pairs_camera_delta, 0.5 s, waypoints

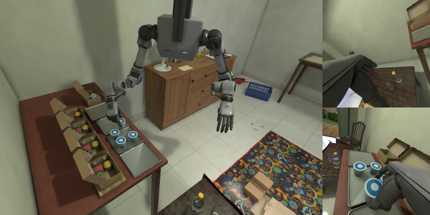R -261 93 1040, 23 81 54, 0 56 -83, 31, tips 14 14 125, 23 77 126, 5 43 66, -12 41 60, -27 39 54. L 336 99 948, -9 89 44, 24 -41 88, 96, tips 15 12 123, 26 -105 124, 5 -106 125, -16 -106 122, -40 -102 103. Base. Camera 1583, 5 -80 -59

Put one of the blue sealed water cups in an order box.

R: position x=-178 y=-97 z=+29 rotation rx=+0.0 ry=+0.1 rz=-0.2 grip=-15 thumb thumb_x=+1 thumb_y=+5 thumb_z=+0 index index_x=+0 index_y=-5 index_z=-1 middle middle_x=+0 middle_y=+0 middle_z=+0 ring ring_x=+0 ring_y=+0 ring_z=+0 little little_x=+0 little_y=+0 little_z=+0 | L: position x=-1 y=+0 z=+1 rotation rx=+0.0 ry=+0.0 rz=-0.1 | base forward=+0 left=+0 turn_left=+0.0
